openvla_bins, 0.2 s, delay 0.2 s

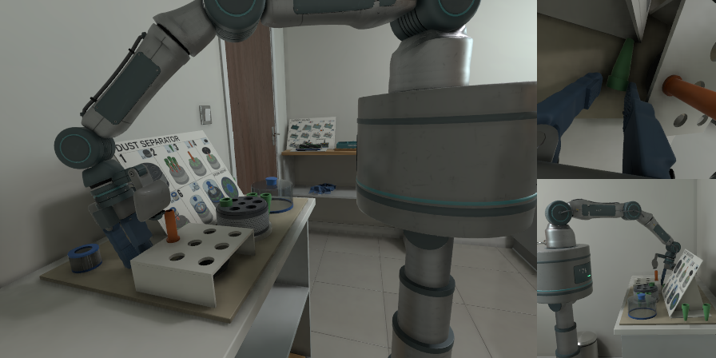R -247 165 551, 37 90 22, 87 -25 -43, 38. Base. Camera 1177, -6 -97 -23

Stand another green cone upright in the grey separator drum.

128 128 128 128 128 128 66 128 128 128
